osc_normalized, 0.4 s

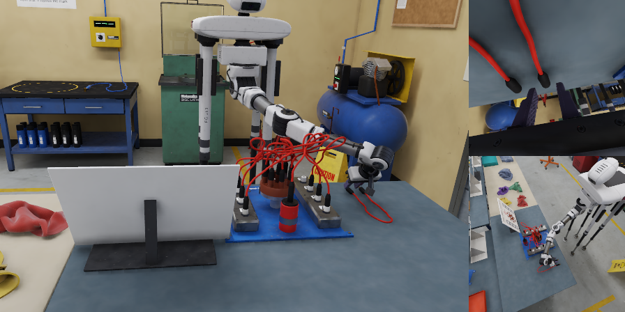R 667 365 37, -67 -5 -74, 7 -100 0, 32. Base. Camera 1907 -282 605, -93 14 -33, 14 99 4

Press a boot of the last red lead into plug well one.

[-0.026, 0.001, -0.114, 0.001, -0.017, -0.001, 1.00, 0.000, 0.000, 0.000]
